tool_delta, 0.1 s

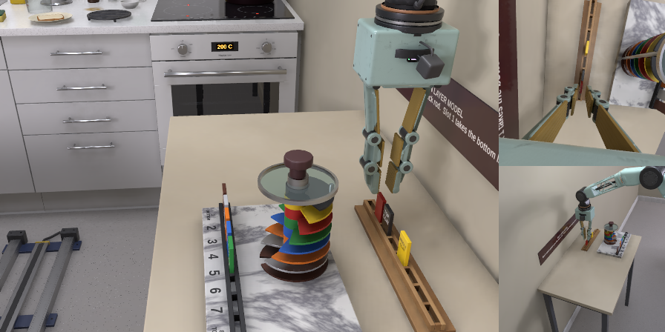R 214 400 719, -1 100 0, -100 -1 -9, 20. Base. Camera 1377, 0 47 88, 100 0 0

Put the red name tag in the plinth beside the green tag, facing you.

R501500500502500500500 B500500500
